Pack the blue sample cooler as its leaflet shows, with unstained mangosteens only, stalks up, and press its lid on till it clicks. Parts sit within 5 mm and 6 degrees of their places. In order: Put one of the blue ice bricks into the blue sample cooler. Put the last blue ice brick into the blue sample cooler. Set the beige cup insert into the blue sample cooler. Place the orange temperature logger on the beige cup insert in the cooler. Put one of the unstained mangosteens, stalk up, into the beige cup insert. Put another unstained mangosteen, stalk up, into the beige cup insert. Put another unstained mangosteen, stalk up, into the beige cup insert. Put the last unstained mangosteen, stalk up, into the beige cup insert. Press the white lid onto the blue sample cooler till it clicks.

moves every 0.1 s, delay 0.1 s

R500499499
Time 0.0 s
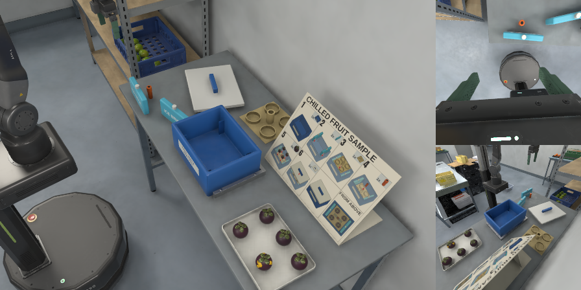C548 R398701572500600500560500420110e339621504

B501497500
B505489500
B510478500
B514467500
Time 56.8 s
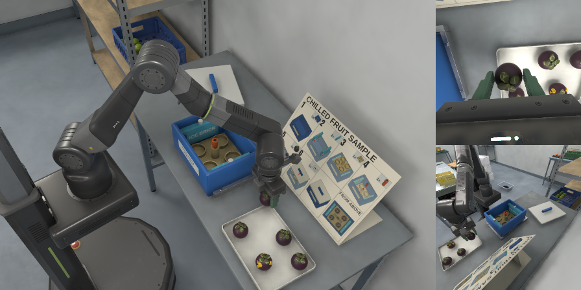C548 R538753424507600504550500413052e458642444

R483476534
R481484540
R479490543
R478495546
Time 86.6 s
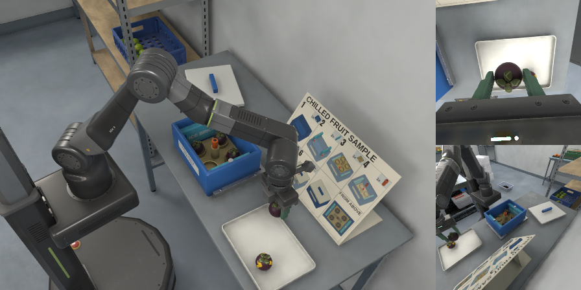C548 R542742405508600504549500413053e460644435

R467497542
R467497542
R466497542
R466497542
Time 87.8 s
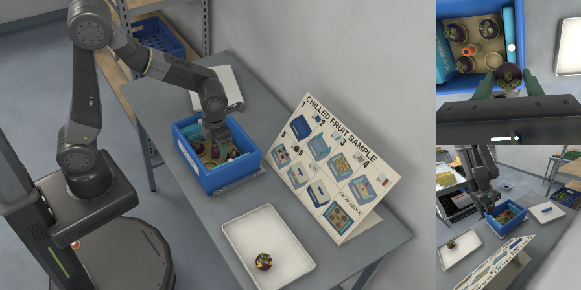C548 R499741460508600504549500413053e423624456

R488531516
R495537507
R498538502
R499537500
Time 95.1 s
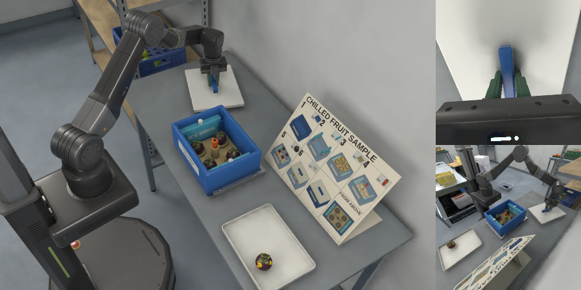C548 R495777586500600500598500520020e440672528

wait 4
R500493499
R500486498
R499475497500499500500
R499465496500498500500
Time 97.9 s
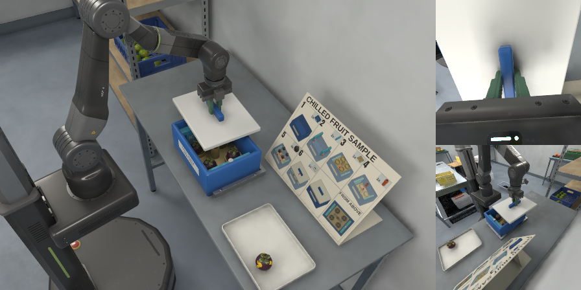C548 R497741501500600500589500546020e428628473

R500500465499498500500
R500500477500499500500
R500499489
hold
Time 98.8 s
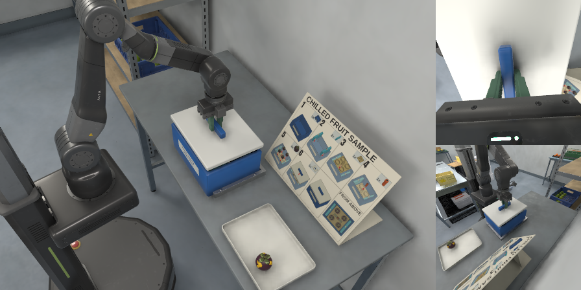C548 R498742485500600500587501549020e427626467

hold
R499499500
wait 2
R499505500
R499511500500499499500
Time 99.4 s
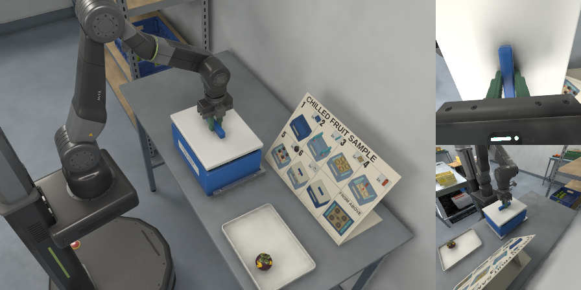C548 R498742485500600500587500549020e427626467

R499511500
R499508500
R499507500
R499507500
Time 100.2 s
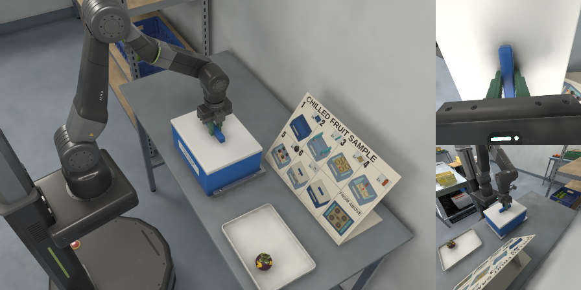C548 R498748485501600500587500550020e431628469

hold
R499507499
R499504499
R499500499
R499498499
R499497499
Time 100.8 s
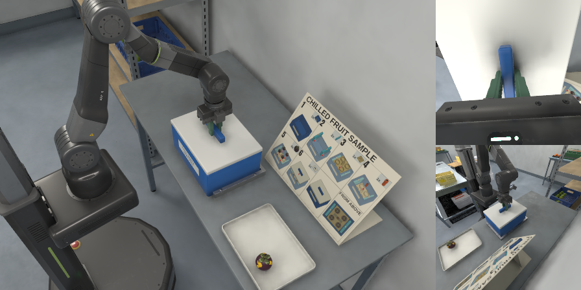C548 R498748485500600500587500550020e430628469

hold
hold
R499498499
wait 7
R499499500500500500520
hold
hold
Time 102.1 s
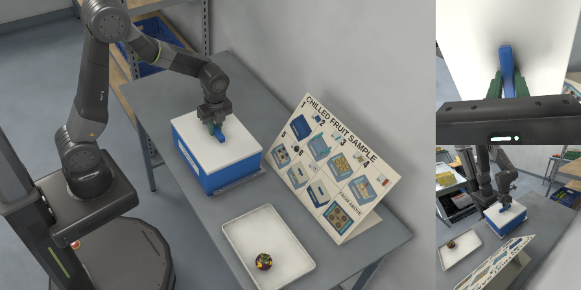C548 R498748485500600500587500550020e430628469

hold
hold
R499500499
R499498499
R499491499
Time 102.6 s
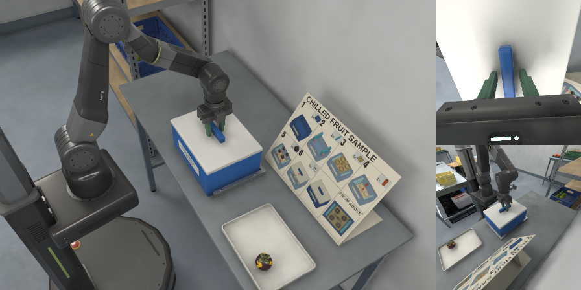C548 R498748485500600500587500550040e430628469

R499482499500500500540
R499472499500500500540
R499464499500500500540
R496458498500500500540
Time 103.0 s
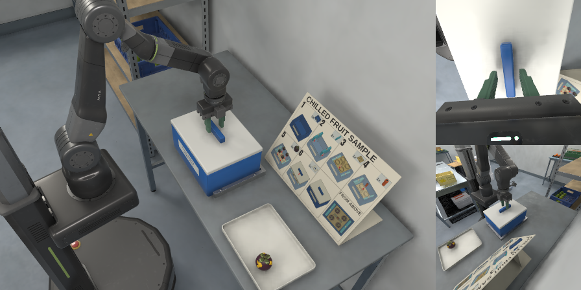C548 R498741485500600500587500550047e426626466

R494455497500500500540
R490459495499500500522
R487466493
R487476493
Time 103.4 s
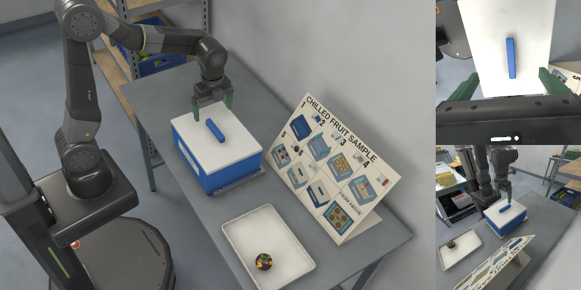C548 R495722483501600499587500550110e416622461

R490486494
R494494497
hold
hold
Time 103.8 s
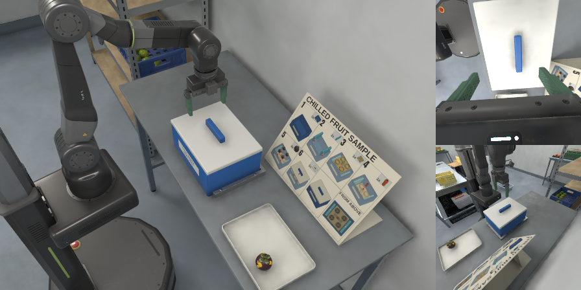C548 R491715481500600499587500550110e409620457

hold
hold
hold
hold
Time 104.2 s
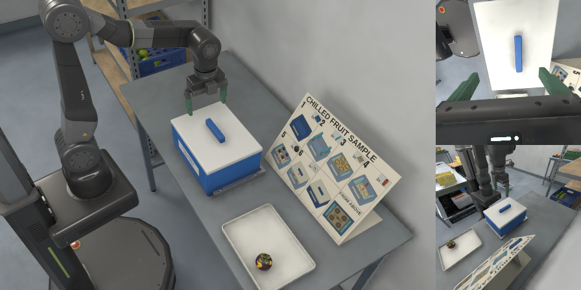C548 R491715481500600499587500550110e409620458

hold
hold
hold
hold
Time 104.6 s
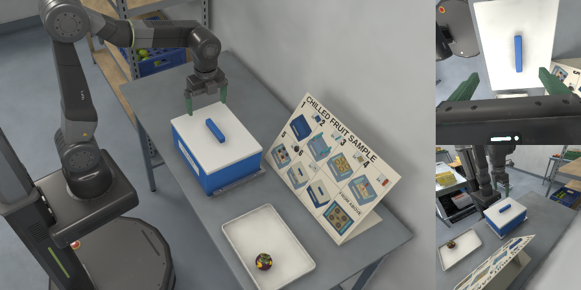C548 R491715481500600499587500550110e409620458

hold
hold
hold
hold
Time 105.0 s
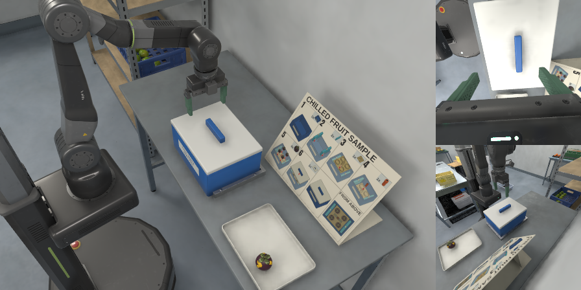C548 R491715481500600499587500550110e409620458

done
